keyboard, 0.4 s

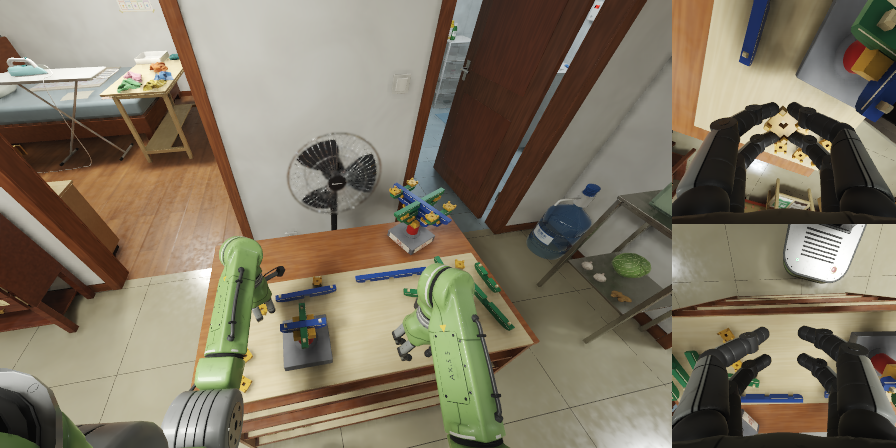R 190 659 249, 0 100 -1, -98 0 -18, 31, tips 18 -23 146, 18 24 147, -18 24 147, -18 -24 147. L -214 722 380, -1 100 1, 57 1 -82, 8, tips 19 10 146, 18 -13 146, -18 -13 146, -18 12 146. Base. Head 5 45. Camera 1677, 0 70 71, 100 0 0

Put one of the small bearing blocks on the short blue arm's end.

R> x1 L> d56 r40 s30 q12 x8
